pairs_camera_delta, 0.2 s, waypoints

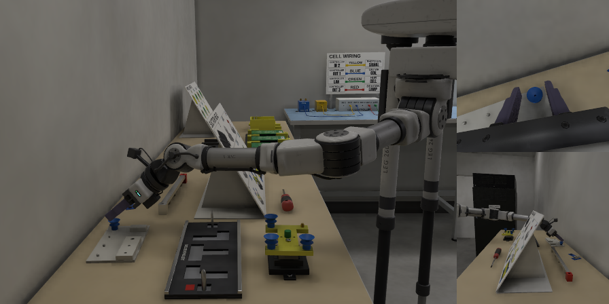R -281 149 1147, -76 61 24, 14 -21 97, 42. Base. Camera 436, -2 -98 -21

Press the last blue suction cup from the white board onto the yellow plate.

position x=+0 y=+17 z=+4 rotation rx=+0.0 ry=-0.5 rz=-0.1 grip=-3 | base forward=+0 left=+0 turn_left=+0.0
